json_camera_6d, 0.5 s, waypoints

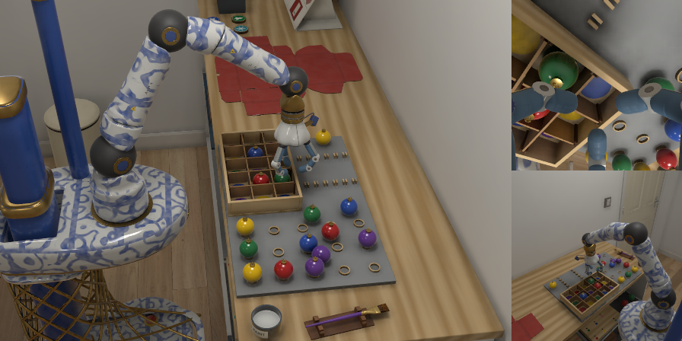R 94 1 1735, 1 87 49, 31 47 -83, 38, tips 0 -27 132, 23 14 132, -23 14 133. Base. Camera 1191, 0 -78 -63
{"arm": {"position": [0.094, 0.001, 1.735], "rotation": [0.952, -0.155, 0.264, 0.306, 0.466, -0.830], "gripper": 0.038, "thumb": [0.000, -0.027, 0.132], "index": [0.023, 0.014, 0.132], "middle": [-0.023, 0.014, 0.133]}, "base": [0.000, 0.000, 0.000]}

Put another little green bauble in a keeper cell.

{"arm": {"position": [0.137, 0.053, 1.687], "rotation": [0.990, -0.085, 0.114, 0.131, 0.247, -0.960], "gripper": 0.038, "thumb": [0.000, -0.027, 0.132], "index": [0.023, 0.014, 0.132], "middle": [-0.023, 0.014, 0.133]}, "base": [0.000, 0.000, 0.000]}
